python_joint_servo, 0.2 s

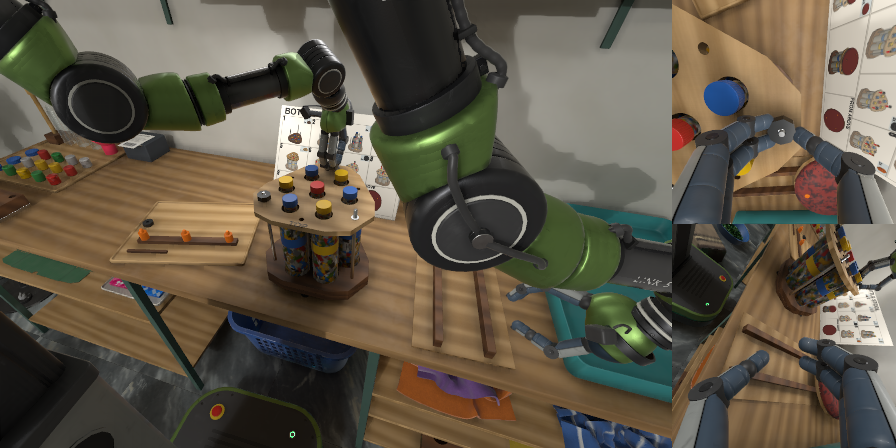R joints 78 22 58 0 -106 -121, 231 -567 177, 41 74 -54, 63 19 75, 32, tips 0 -25 145, 12 24 147, -12 24 147. L joints -45 26 70 -23 -64 -142, 532 -177 237, -2 0 -100, 98 -19 -2, 18, tips 0 17 143, 12 -19 146, -12 -15 145. Torso joints 844. Base. Camera -124 -343 604, 74 18 -64, 24 -97 0
right.servo_j([1.366, 0.380, 1.008, -0.001, -1.854, -2.107])
right.gripper.move(0.032)
right.move_thumb(0.000, -0.025, 0.145)
right.move_index(0.012, 0.024, 0.147)
right.move_middle(-0.012, 0.024, 0.147)
left.servo_j([-0.782, 0.448, 1.227, -0.400, -1.114, -2.474])
left.gripper.move(0.018)
left.move_thumb(0.000, 0.017, 0.143)
left.move_index(0.012, -0.019, 0.146)
left.move_middle(-0.012, -0.015, 0.145)
torso.move(0.844)
base.move(0.000, 0.000, 0.000)

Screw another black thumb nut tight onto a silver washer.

right.servo_j([1.365, 0.378, 1.012, -0.001, -1.855, -2.106])
right.gripper.move(0.031)
right.move_thumb(0.000, -0.024, 0.146)
left.servo_j([-0.731, 0.408, 1.287, -0.115, -1.004, -2.956])
left.gripper.move(0.003)
left.move_thumb(0.000, 0.010, 0.141)
left.move_index(0.012, -0.013, 0.145)
left.move_middle(-0.012, -0.010, 0.144)
base.move(0.000, 0.000, 0.001)
